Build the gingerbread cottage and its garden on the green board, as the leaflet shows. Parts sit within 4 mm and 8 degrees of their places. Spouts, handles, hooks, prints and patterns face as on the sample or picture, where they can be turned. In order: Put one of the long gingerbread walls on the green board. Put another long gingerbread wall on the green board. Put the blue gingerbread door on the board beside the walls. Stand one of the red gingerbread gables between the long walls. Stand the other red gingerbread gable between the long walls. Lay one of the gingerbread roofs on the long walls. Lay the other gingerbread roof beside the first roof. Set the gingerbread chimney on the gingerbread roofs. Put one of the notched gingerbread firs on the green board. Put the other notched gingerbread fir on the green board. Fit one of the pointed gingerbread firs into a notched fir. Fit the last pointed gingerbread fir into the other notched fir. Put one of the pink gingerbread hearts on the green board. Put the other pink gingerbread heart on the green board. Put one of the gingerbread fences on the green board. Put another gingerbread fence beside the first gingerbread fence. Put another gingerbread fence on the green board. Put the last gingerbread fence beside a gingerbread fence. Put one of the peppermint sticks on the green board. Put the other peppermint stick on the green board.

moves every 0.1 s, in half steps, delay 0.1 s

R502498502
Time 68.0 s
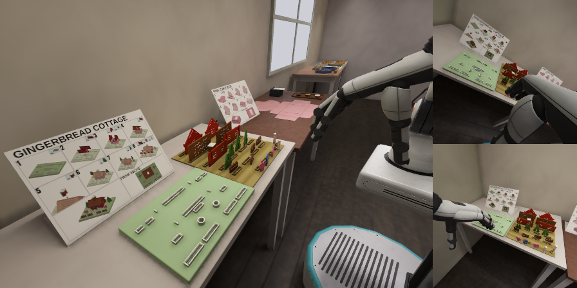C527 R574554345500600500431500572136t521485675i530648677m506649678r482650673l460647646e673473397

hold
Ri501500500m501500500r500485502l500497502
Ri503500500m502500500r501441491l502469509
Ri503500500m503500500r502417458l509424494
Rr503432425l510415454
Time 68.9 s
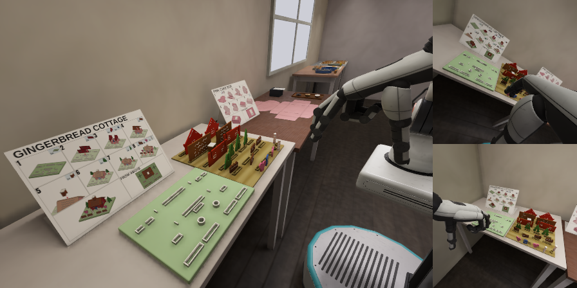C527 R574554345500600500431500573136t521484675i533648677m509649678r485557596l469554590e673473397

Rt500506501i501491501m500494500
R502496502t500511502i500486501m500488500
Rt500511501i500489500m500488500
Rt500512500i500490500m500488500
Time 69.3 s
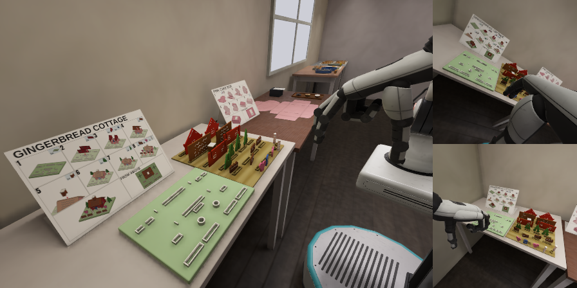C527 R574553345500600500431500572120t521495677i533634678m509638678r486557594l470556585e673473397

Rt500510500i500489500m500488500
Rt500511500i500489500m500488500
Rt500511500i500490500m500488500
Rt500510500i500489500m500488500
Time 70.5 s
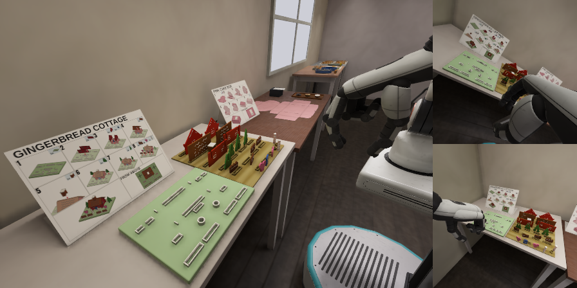C527 R574553345500600500431500572035t522534677i534590679m509591678r486557594l470556585e673473397

Rt500503500
Rt500503499i500496499m500497499r499500499l500500499 B501505502
Rt500503500i500499500m500499500r499500500l500500499 B503514504
Rt500503500i500499500m500499500 B505524506
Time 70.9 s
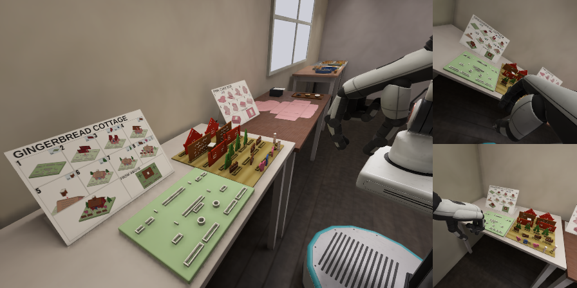C527 R572553344499600499431500572026t522540677i534587678m509588678r486557593l470556584e671473396

Rt500506499i500499499m500499499r500501499l501500499 B506532509
Rt500501500i500501500m501500500r500500501l501500500 B507540512
Rt500502500r500500501 B508547513
Rm500501501l500500501 B510554515
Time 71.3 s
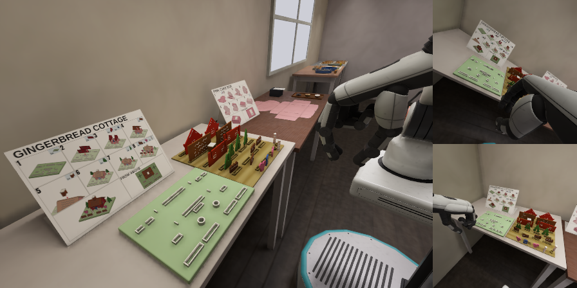C527 R560553330499600499428500570023t522544677i534588678m509588678r486557594l470556584e657473386

B511559517
B511562518
B512565519
B512566519
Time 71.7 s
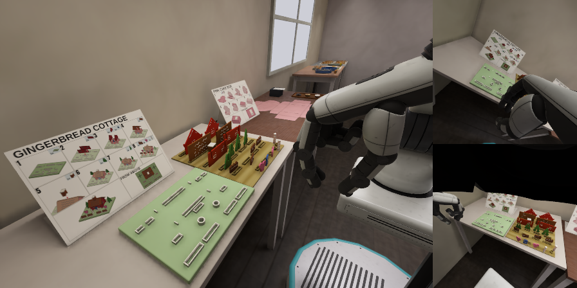C527 R542553311500600499425500566022t522545677i534588678m509588678r486557594l470556585e640473374

B512568520
B512567519
B511564518
B511561518
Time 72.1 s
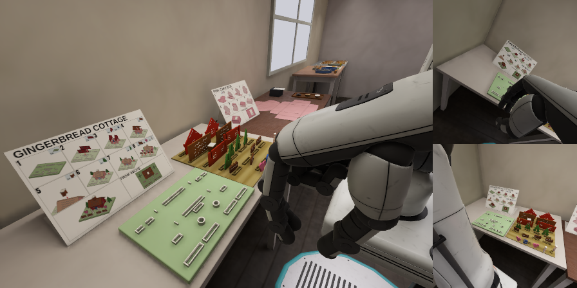C527 R520553283500600500421500561022t522545677i534588678m509588678r486557594l470556585e611473349

B510557517
B510551515
B508544512
B507537510
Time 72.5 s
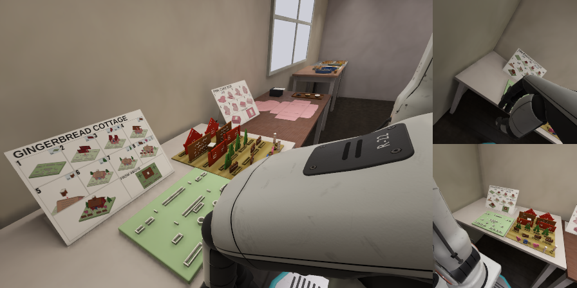C527 R506553263500600500418500558022t522545677i534588678m509588678r486557594l470556585e594473333

B506529509
B504520506
B502511503
hold
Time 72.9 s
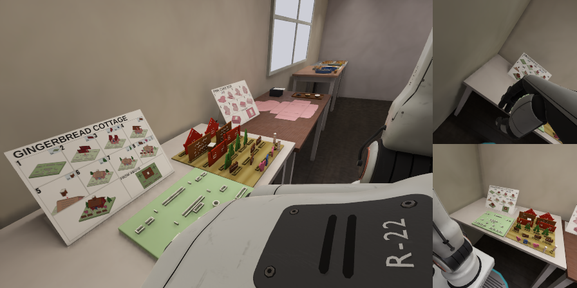C527 R500553254500600500417500556022t522545677i534588678m509588678r486557594l470556585e587473326

hold
hold
hold
hold
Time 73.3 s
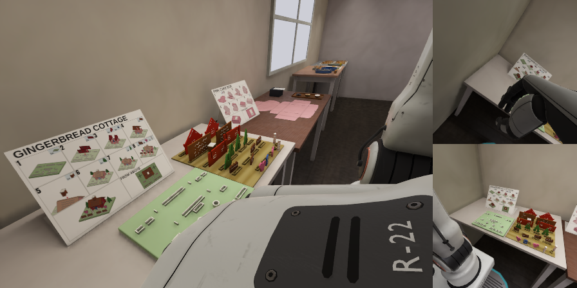C527 R501553254500600499417500556022t522545677i534588678m509588678r486557594l470556585e587473326

hold
hold
R502502502
R502510502e500510500
R500522502e498524500
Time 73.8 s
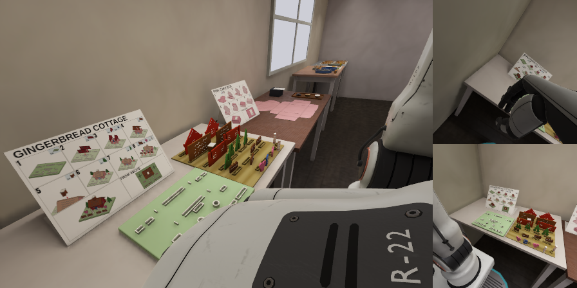C527 R501554254500600499417500556022t522545677i534588678m509588678r486557594l470556585e587474326

R500532502e498536500
R500542502e498540498
R502550502e498542498
R502550502e498542498
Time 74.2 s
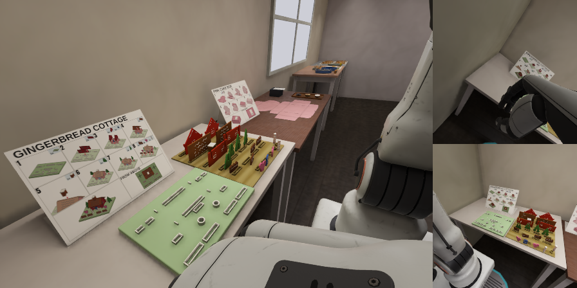C527 R500563254500600500417500556022t522545677i534588678m509588678r486557594l470556585e586482326

R502542502e500542500
R500538502e500542500
R500538502e500542500
R500538502e500540500
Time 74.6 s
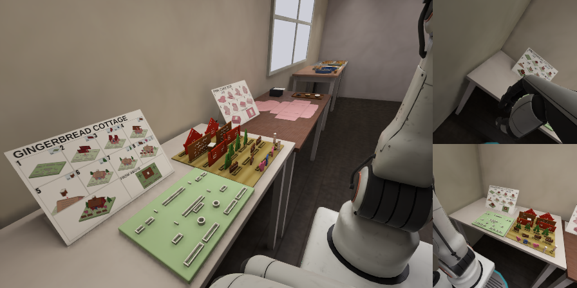C527 R500573254500600499417500556022t522545677i534588678m509588678r486557594l470556585e586492326

R502538502e500540500
R502538502e500540500
R502538502e500540500
R502540502e500540500
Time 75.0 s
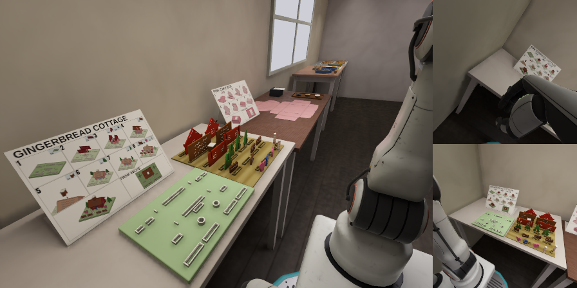C527 R501581254500600499417500556022t522545677i534588678m509588678r486557594l470556585e586498326

R500540502e498540498
R500536502e500540500
R500538502e500540500
R502534502e500540500
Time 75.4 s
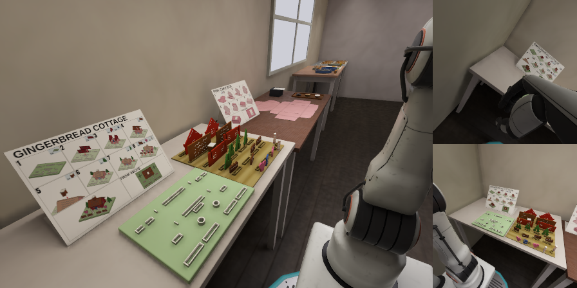C527 R500590254500600499417500556022t522545677i534588678m509588678r486557594l470556585e586509326

R502526502e500540500
R502512502e500526500
hold
hold
